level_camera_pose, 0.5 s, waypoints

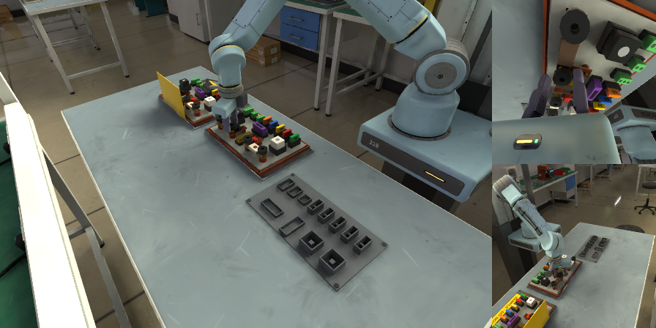R -64 466 744, 0 100 1, 43 -1 90, 37. Base. Camera 533, -4 65 76, 100 6 0
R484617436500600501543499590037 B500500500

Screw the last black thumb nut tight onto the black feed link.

R483617435500600501546499589001
